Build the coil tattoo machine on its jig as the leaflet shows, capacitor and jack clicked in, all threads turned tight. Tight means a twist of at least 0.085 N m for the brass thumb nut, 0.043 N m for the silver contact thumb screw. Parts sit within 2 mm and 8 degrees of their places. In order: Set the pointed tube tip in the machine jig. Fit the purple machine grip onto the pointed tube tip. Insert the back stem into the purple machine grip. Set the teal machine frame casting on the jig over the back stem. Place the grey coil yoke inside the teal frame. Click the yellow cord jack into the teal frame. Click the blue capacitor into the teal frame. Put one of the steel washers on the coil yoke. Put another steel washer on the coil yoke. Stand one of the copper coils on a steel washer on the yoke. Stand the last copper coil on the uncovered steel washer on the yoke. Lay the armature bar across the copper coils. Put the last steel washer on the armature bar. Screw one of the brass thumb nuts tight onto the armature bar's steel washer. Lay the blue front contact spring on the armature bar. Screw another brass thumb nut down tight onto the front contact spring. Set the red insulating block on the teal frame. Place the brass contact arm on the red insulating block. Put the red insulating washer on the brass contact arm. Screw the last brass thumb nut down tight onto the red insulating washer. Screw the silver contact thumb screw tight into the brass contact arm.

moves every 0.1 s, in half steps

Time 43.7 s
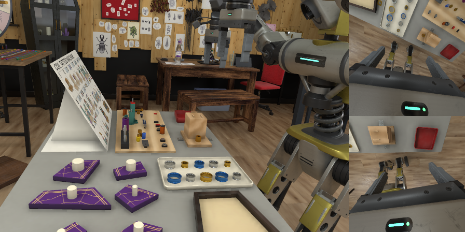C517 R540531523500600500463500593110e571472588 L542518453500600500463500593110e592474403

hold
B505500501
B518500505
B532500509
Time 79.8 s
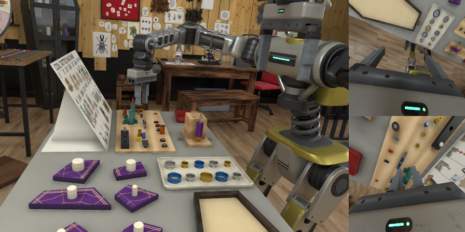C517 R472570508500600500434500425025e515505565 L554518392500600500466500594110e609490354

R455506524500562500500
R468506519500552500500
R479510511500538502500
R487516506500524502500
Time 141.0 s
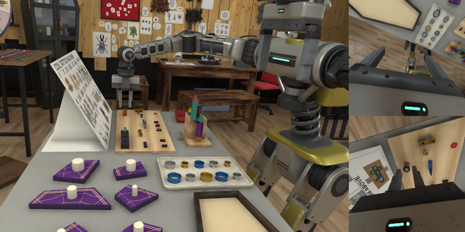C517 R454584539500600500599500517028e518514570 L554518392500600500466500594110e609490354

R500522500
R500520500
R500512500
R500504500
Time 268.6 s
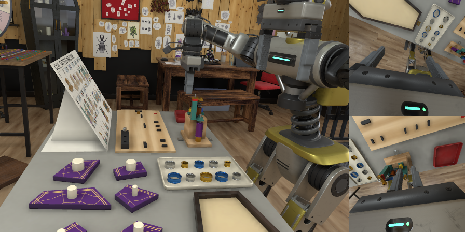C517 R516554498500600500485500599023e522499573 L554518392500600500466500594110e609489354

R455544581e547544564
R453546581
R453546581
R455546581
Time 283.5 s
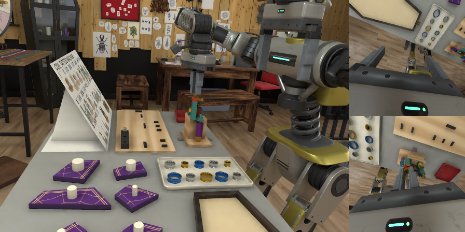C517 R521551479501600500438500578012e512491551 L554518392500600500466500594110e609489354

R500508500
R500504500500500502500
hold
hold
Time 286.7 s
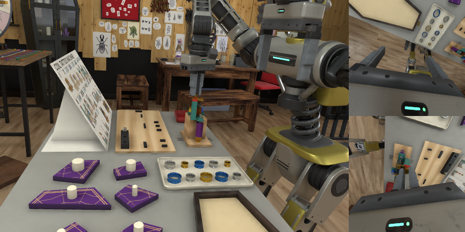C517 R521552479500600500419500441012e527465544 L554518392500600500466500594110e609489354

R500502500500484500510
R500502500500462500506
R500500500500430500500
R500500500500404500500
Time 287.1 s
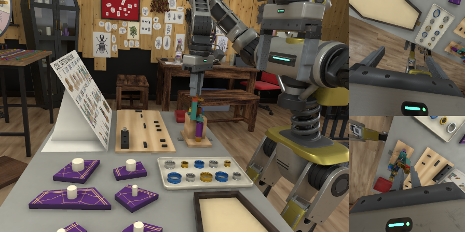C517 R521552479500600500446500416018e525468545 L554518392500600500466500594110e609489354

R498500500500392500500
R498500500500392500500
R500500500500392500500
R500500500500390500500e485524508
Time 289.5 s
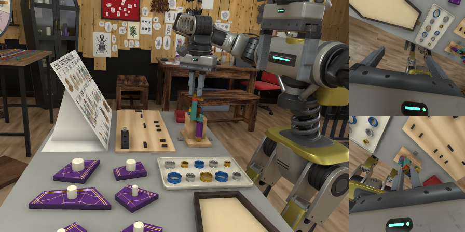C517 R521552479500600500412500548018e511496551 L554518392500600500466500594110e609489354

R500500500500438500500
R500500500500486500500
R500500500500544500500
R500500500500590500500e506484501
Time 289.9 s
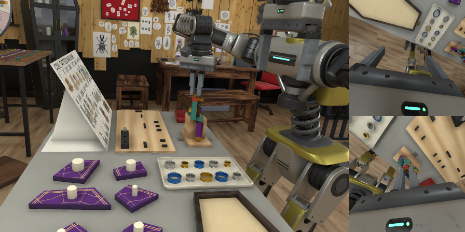C517 R521552479500600500410500544012e510497551 L554518392500600500466500594110e609489354

R500500500500610500500
R500500500500612500500
R500500500500612500500e506480499
R500500500500612500500
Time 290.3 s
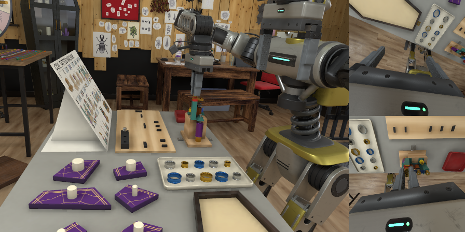C517 R521552479500600500462500593012e512493551 L554518392500600500466500594110e609489354

R500500500500612500500
R498500500500612500500e506482499
R498500500500612500500
R500500500500612500500
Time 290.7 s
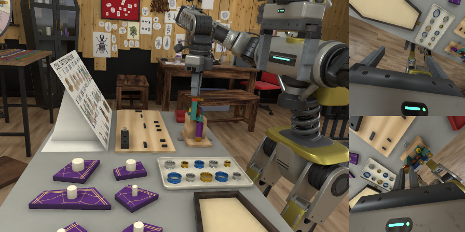C517 R521552479500600500552500585012e513489551 L554518392500600500466500594110e609489354

R500500500500612500500e510478499
R500500500500612500500
R500500500500612500500
R500500500500612500500e510478497
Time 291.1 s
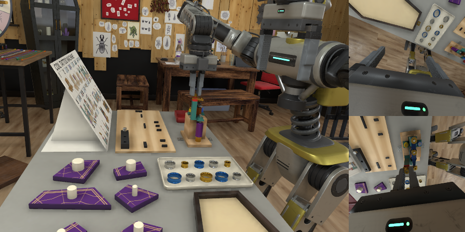C517 R521552479500600500598500519012e515486550 L554518392500600500466500594110e609490354

R500500500500612500500
R500500500500612500500
R500500500500612500500e512476496
R500500500500614500500
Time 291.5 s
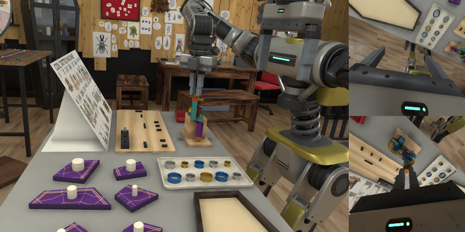C517 R521552479500600500580500440012e517481550 L554518392500600500466500594110e609489354

R500500500500614500500
R500500500500612500500e515474494
R500500500500612500500
R500500500500612500500
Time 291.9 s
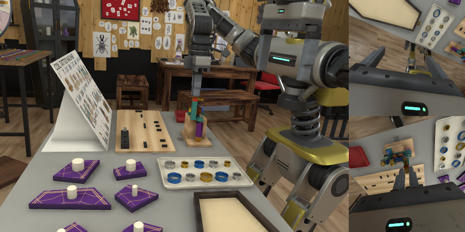C517 R521552479500600500508500400012e520475548 L554518392500600500466500594110e609490354

R500500500500612500500e519470489
R500500500500612500500
R500500500500612500500
R500500500500604500500e520470485
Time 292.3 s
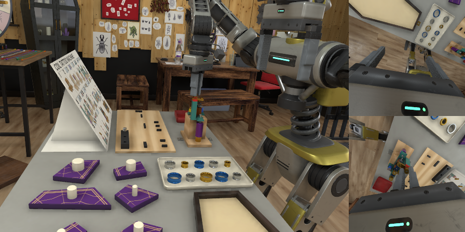C517 R521552479500600500432500427012e524469546 L554518392500600500466500594110e609490354

R500500500500566500500
hold
hold
R500500500500500500500
hold
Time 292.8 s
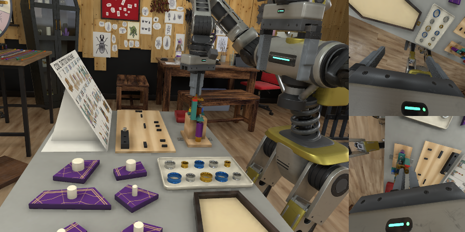C517 R521552479500600500419500441012e526466545 L554518392500600500466500594110e609489354

R500500500500498500510
R500500500500484500506
R500500500500464500500
R500500500500432500500
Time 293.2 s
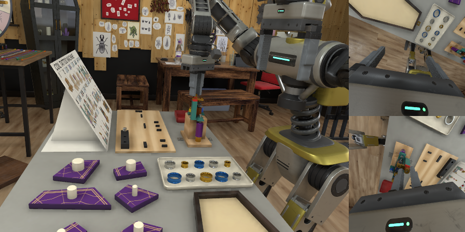C517 R521552479500600500432500427018e525467545 L554518392500600500466500594110e609489354

R500500500500406500500
R498500500500394500500e481528511
R498500500500392500500
R500500500500390500500
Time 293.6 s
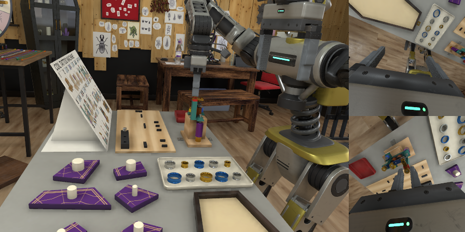C517 R521552479500600500504500400018e521473548 L554518392500600500466500594110e609489354

R500500500500390500500e485526508
R500502500500390500500
R500500500500390500500
R500500500500392500500e489522506
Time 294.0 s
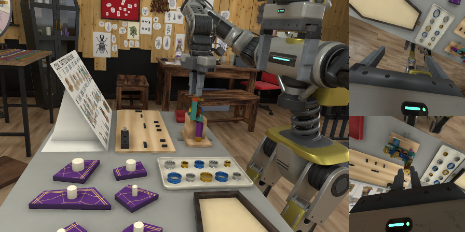C517 R521552479500600500575500434018e517480549 L554518392500600500466500594110e609490354

R500500500500392500500
R502500500500390500500
R500500500500390500500e491520505
R500500500500390500500
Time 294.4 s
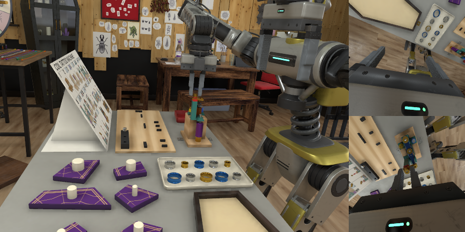C517 R521552479500600500600500510018e515484550 L554518392500600500466500594110e609490354

R500500500500390500500
R500502500500390500500e492518503
R500502500500392500500
R500500500500392500500
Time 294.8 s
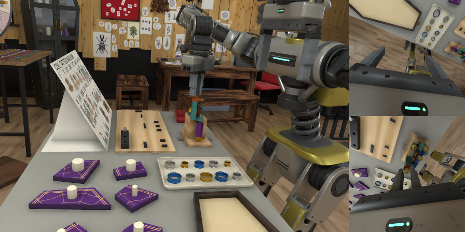C517 R521552479499600500561500579018e513488551 L554518392500600500466500594110e609490354

R500500500500390500500e494514501
R500500500500390500500
R500500500500390498500
R500500500500390500500
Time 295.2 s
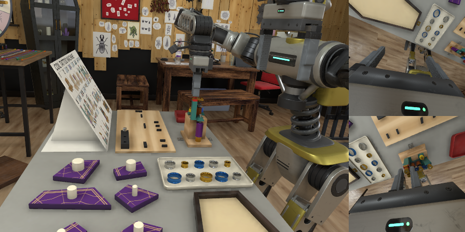C517 R521552479500600500494500600018e512492551 L554518392500600500466500594110e609489354

R500500500500390500500e496512499
R500500500500390500500
R500500500500392500500
R500500500500392500500e496514499
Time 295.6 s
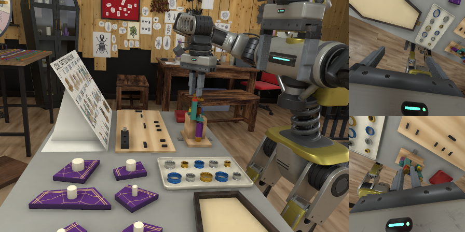C517 R521552479500600500418500557018e511496551 L554518392500600500466500594110e609490354

R500500500500398500482
R500500500500436500500
R500500500500488500500
R500500500500546500500
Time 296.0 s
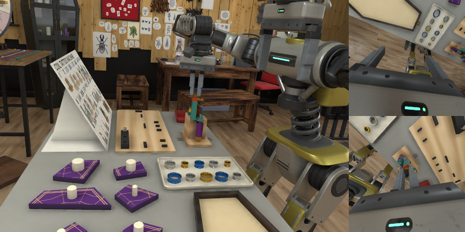C517 R521552479500600500404500528012e510498551 L554518392500600500466500594110e609490354

R500500500500590500500e506480499
R500500500500608500500
R500500500500612500500
R500500500500612500500
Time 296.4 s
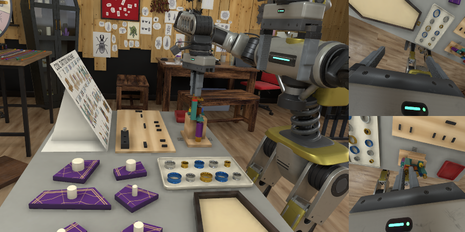C517 R521552479500600500453500588012e511495551 L554518392500600500466500594110e609489354

R498500500500612500500e506482499
R498500500500612500500
R500500500500612500500
R500500500500612500500e508480497
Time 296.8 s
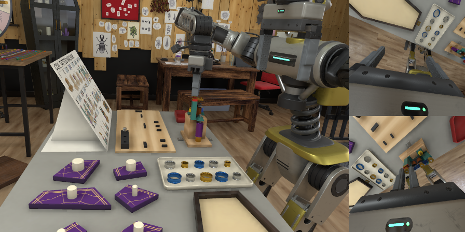C517 R521552479500600500534500594012e512491551 L554518392500600500466500594110e609489354

R500500500500612500500
R500500500500612500500
R500500500500612500500e510476499
R500500500500612500500
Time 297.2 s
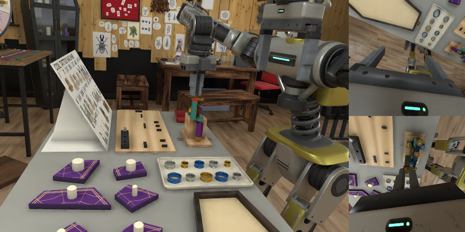C517 R521552479500600500592500539012e514487551 L554518392500600500466500594110e609489354

R500500500500614500500
R500500500500614500500e510480497
R500500500500612498500
R500500500500612498500e512476496
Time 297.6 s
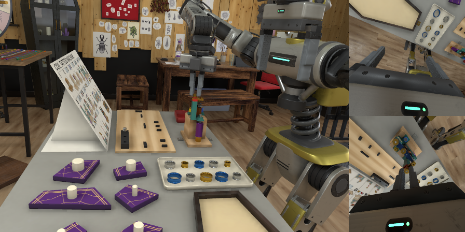C517 R521552479500600500594500467012e516483550 L554518392500600500466500594110e609490354

R500500500500612500500
R500500500500612500500
R500500500500612500500e513474494
R500500500500612500500
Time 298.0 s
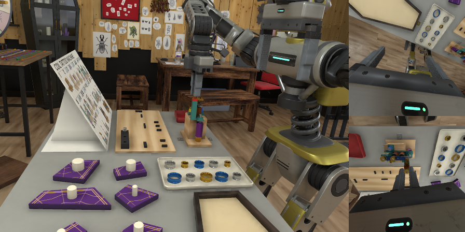C517 R521552479500600500529500404012e519477549 L554518392500600500466500594110e609489354

R500500500500612500500
R500500500500612500500e519472489
R500500500500612500500
R500500500500612500500
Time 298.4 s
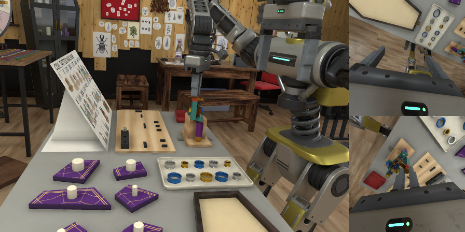C517 R521552479500600500458500409012e523471547 L554518392500600500466500594110e609490354

R500500500500604498500e520470485
R500500500500566500500
R500500500500524500500
hold
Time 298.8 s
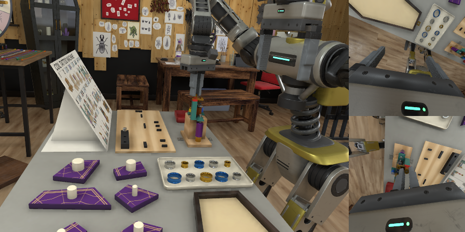C517 R521552479500600500419500441012e526467545 L554518392500600500466500594110e609489354

hold
R500500500500484500510
R500500500500464500506
R500500500500432500500
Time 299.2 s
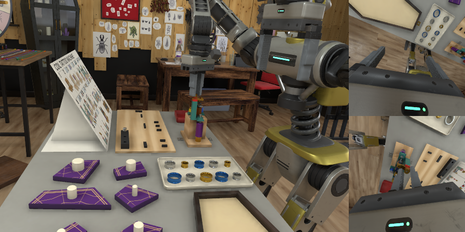C517 R521552479500600500427500431018e525468546 L554518392500600500466500594110e609489354

R500500500500404500500
R500500500500392500500
R498500500500392500500
R500500500500392500500e487524508
